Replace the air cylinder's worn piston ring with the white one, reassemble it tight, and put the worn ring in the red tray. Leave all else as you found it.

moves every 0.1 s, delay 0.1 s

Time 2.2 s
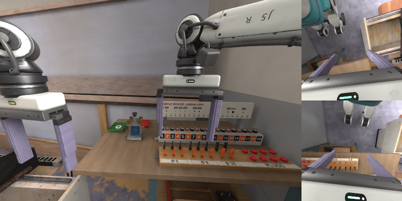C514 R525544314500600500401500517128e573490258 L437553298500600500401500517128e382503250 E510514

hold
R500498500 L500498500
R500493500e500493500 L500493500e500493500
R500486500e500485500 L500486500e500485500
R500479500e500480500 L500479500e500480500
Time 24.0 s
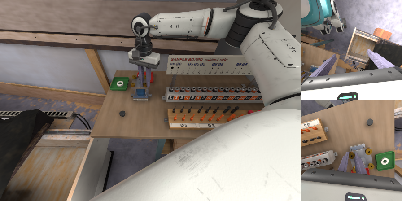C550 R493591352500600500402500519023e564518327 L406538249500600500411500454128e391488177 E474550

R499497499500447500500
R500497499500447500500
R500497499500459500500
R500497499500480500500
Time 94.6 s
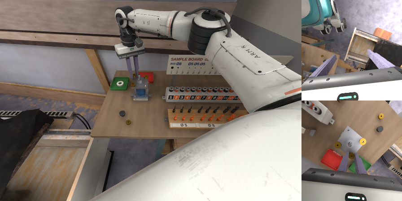C550 R476586369500600500412500452023e538520325 L406538249500600500411500454128e391488177 E474550

R492484487500516499500
R485493477500529499500
R479503469500540500500
R476508464500546501500e494494498
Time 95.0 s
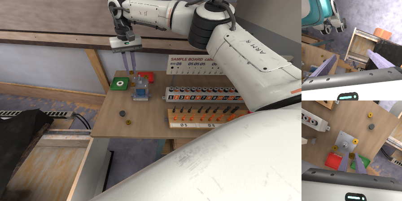C550 R471582361500600500401501483023e536517325 L406538249500600500411500454128e391488177 E474550

R475508463500549501500e492493496
R475508462500549500500e489494494
R475508462499549500500
R475508463499550501500
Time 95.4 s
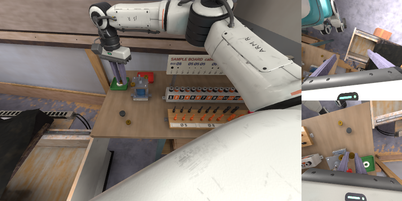C550 R461585345501600501415500553023e531514322 L406538249500600500411500454128e391488177 E474550

R476508463500549501500
R476507464500547501500
R478508467500544500500
R484513475500533500500
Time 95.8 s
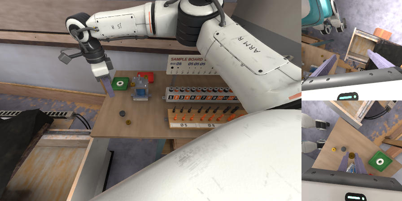C550 R450589329500600500471500596023e523513318 L406538249500600500411500454128e391488177 E474550

R490519484500521500500
R495531493499511501500e493509499
R498541499e495517502
R500544501
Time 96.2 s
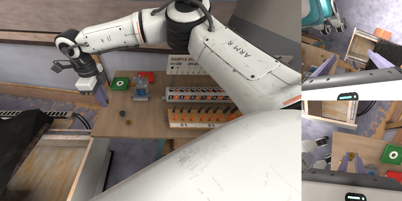C550 R446600323500600500499500600023e519518317 L406538249500600500411500454128e391488177 E474550

R500543500
R500534500
R500525500
R500516500
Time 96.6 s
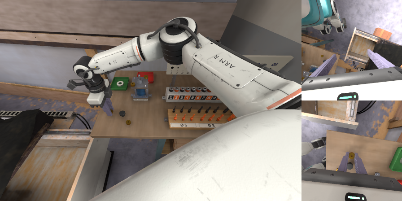C550 R447617323500600499499501600023e518526318 L406538249500600500411500454128e391488177 E474550

R500510500
hold
hold
hold
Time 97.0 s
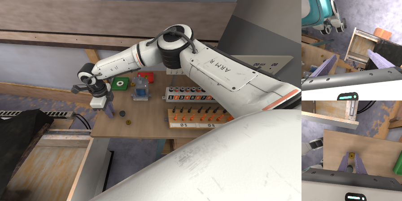C550 R446620323500600500499500600023e517528318 L406538249500600500411500454128e391488177 E474550

R500501501501500500515
hold
R500501501500500500500
hold
hold
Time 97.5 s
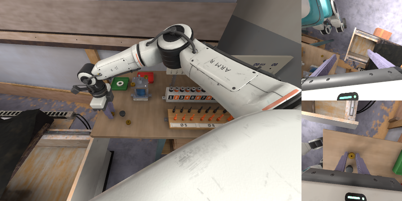C550 R446620323500600500499500600038e517528318 L406538249500600500411500454128e391488177 E474550

hold
hold
hold
R500494500
R501487500
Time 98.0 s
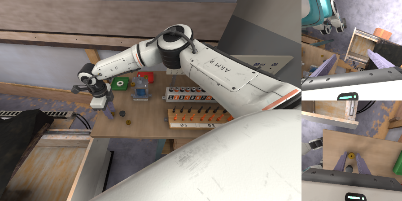C550 R446619323500600500499500600038e518527318 L406538249500600500411500454128e391488177 E474550

R501477500
R500469500
R499465499
R500467500500501499497
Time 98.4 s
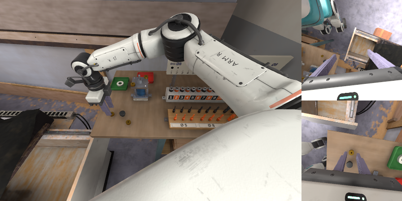C550 R446607323500600500499500600038e519521318 L406538249500600500411500454128e391488177 E474550

R504472504500507499500
R509479508500516500500
R515482514500529500500
R521483520499540500500
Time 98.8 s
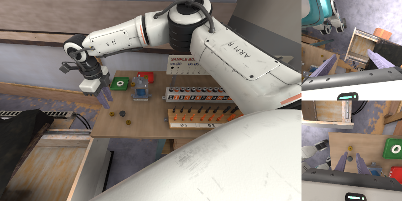C550 R450597326500600501523499597035e523514319 L406538249500600500411500454128e391488177 E474550

R524483523500546500500e521483504
R525483524500548500500e521483503
R525482524500548500500e520484502
R526483524500548500500e520485501
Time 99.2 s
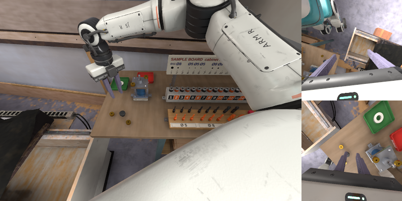C550 R461589337500600500581500558035e533507320 L406538249500600500411500454128e391488177 E474550

R526483524500548500500
R525482524500549500500
R525482524500549499500
R525482524500548499500
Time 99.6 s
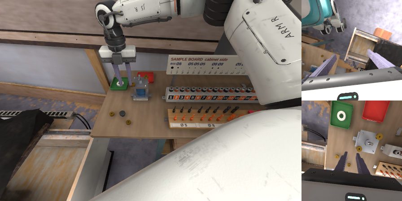C550 R472581348500600500599500488035e541502320 L406538249500600500411500454128e391488177 E474550

R525482524500548500500
R525482524500549500500
R525483524500549500500e512497501
R525484524500548500500e511499502
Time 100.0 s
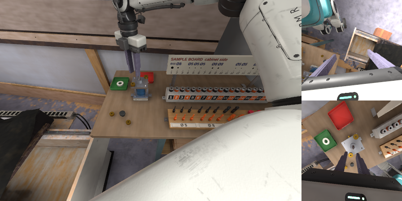C550 R483573358500600500565500424035e547498320 L406538249500600500411500454128e391488177 E474550

R524491523500546500500e511504504
R522501521500543499500e509507504
R517519516500532499500e506509505
R511533511500520500500
